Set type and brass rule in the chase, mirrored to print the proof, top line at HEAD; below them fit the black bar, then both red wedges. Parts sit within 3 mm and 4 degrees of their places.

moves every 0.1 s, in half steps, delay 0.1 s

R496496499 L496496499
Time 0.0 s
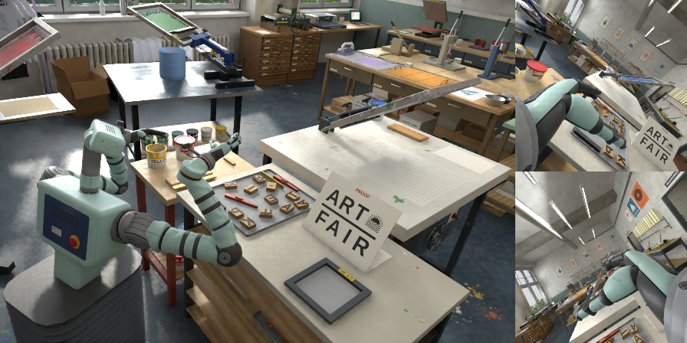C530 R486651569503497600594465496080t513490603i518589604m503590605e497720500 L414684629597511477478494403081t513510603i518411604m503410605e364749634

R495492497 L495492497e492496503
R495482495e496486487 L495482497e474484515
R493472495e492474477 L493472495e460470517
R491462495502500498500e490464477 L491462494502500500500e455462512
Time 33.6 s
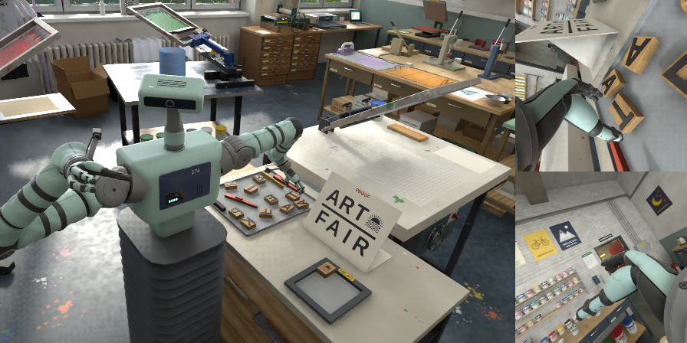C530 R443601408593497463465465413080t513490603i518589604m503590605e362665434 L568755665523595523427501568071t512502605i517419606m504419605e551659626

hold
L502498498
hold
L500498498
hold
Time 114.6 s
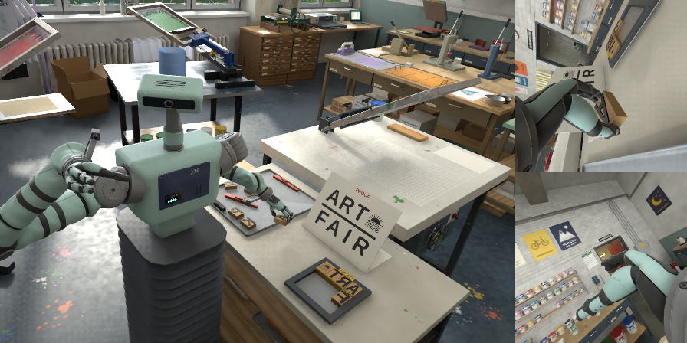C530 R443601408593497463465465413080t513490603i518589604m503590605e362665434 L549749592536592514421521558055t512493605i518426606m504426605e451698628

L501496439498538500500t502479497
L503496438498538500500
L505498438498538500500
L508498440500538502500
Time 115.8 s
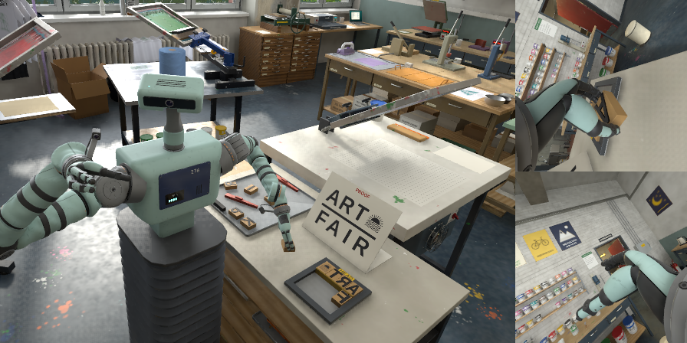C530 R443601408593497463465465413080t513490603i518589604m503590605e362665434 L554749551534593483493520598055t513493604i518426606m504426605e508692645

L524500439502538500500e629460459
L526500439502538500500e632446444
L528500440504538501500e633430426
L535502443504536501500e619432414
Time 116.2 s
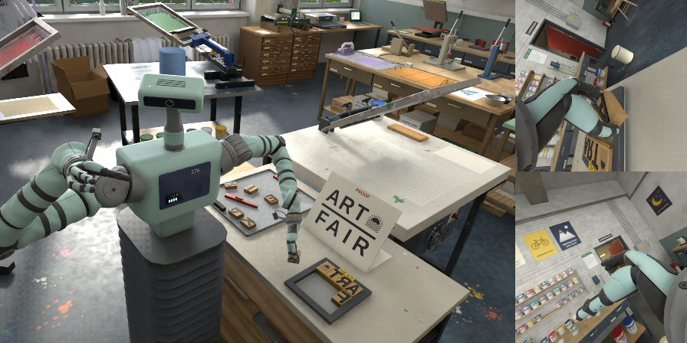C530 R443601408593497463465465413080t513490603i518589604m503590605e362665434 L560750536528593477522518596055t513493604i518426606m504426605e536684635

L545502445506534497500e578476427
L547504445504536497500
L542504442502538500500
L544504441504538497500
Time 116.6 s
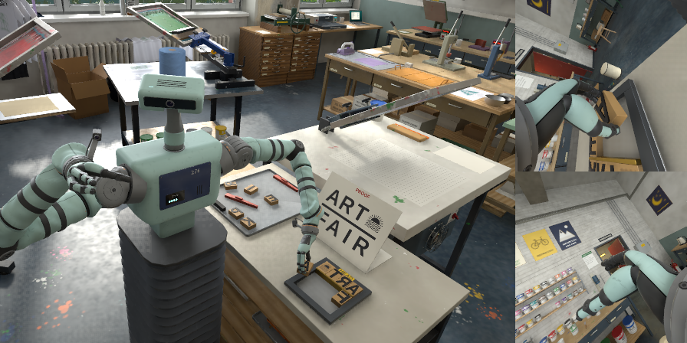C530 R443601407593497463465465413080t513490603i518589604m503590605e362665434 L570752524522594473548514587055t513493604i518426606m504426605e555680620

L549504443504536497500
L551506446504534497500
L550508452504530497500
L547508467504520497500
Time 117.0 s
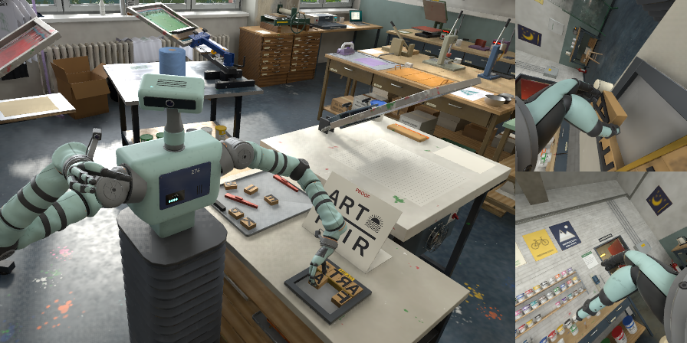C530 R443601408593497463465465413080t513490603i518589604m503590605e362665434 L582754510515594470572511569055t513493604i518426606m504426605e562695599

L538508483502512498500
L519504495
L504500501
L499498504500500498500
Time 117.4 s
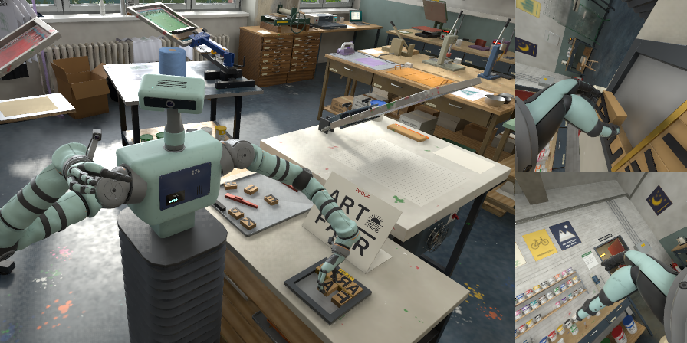C530 R443601408593497463465465413080t513490603i518589604m503590605e362665434 L588756507514594470576510565055t513493604i518426606m504426605e563698592

L498496502
L500498500500500498500
L502506502499502496500
L505514505497504494500
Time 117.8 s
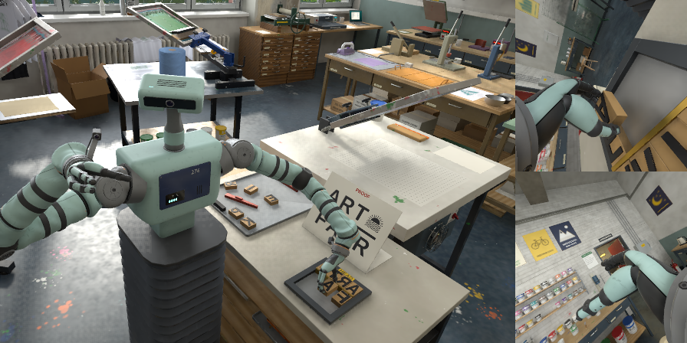C530 R443601408593497463465465413080t513490603i518589604m503590605e362665434 L588756507515594469576509564055t513493604i518426606m504426605e563698592

L503520504
L498524502
L498522502
L500516500
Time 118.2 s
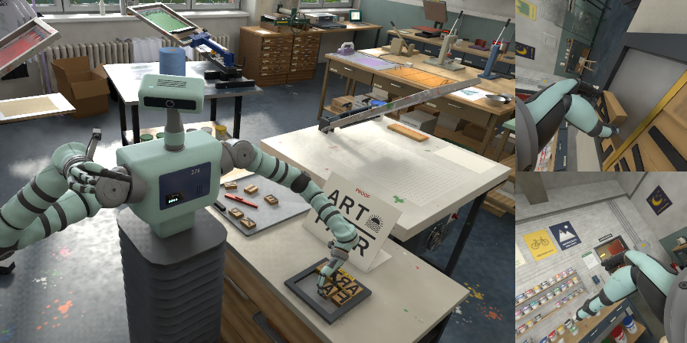C530 R443601408593497463465465413080t513490603i518589604m503590605e362665434 L589761508516593468577508563055t513493604i518426606m504426605e562701591

L502510498
L504506497t500484499i500509500m499507499
Lt500495500i500503500m500502500
Lt500501500i500499500m500499500
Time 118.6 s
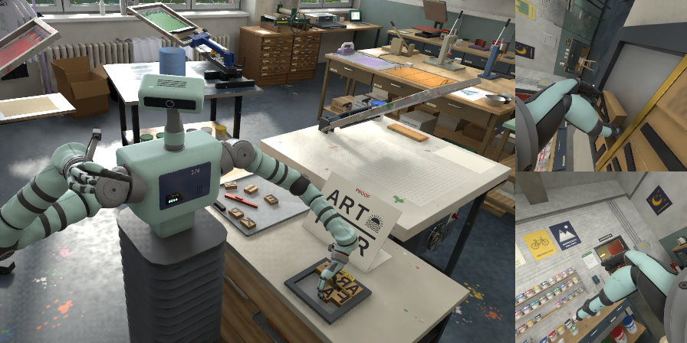C530 R443601408593497463465465413080t513490603i518589604m503590605e362665434 L589764507516593468577508563055t513494604i518426606m504426605e561703589

Lt500501500
Lt500501500i500498500m500498500
Lt500502500i500498500m500497500
Lt500506500i500495500m500495500
L498496500m500497500
Lt500504500i500498500m500499500
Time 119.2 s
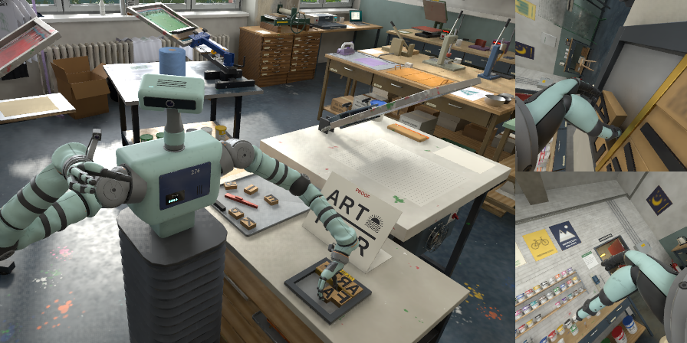C530 R443601408593497463465465413080t513490603i518589604m503590605e362665434 L589764507516593468577508563066t513499605i518421606m504421605e561703589

Lt499501500i500501500
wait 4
L498496502502500500500
L496494501511498492500
L492490499520496484500
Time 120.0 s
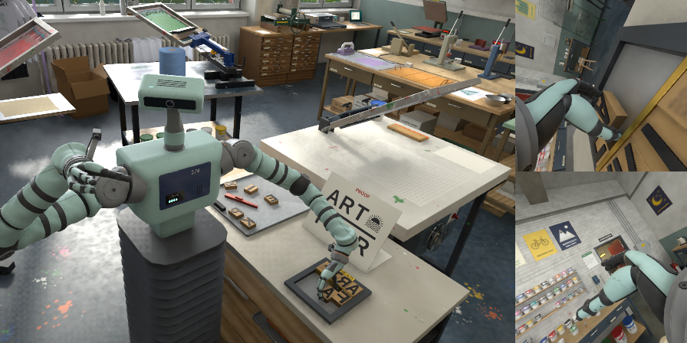C530 R443601408593497463465465413080t513490603i518589604m503590605e362665434 L589764507517594470577506563068t512501604i518421606m504420605e562701589

L494488499521496480500
L496490499519498478500
L494492499519500478500
L496492501519500478500
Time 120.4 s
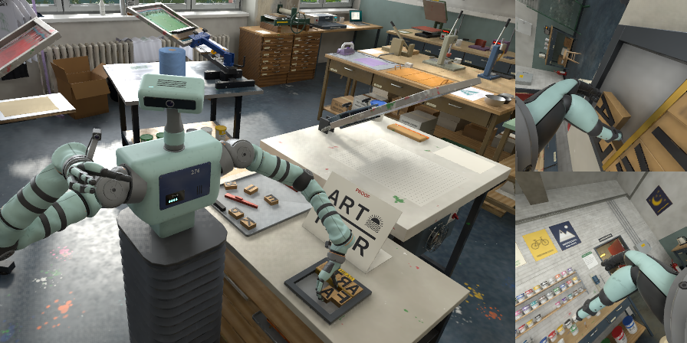C530 R443601408593497463465465413080t513490603i518589604m503590605e362665434 L589763507530594483575487564068t512501605i518421606m504420605e564697590

L503494506512500486500
L510496510
L515498514
L515498516
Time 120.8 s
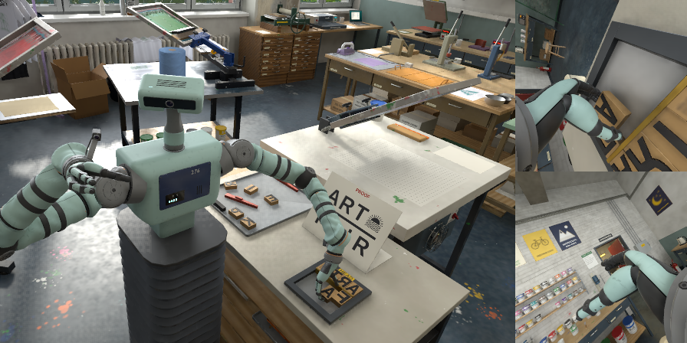C530 R443601407593497463465465413080t513490603i518589604m503590605e362665434 L590762508540591492573473563068t512501605i518421606m504420605e565694589

L515496514
L512496512
L508498509
hold
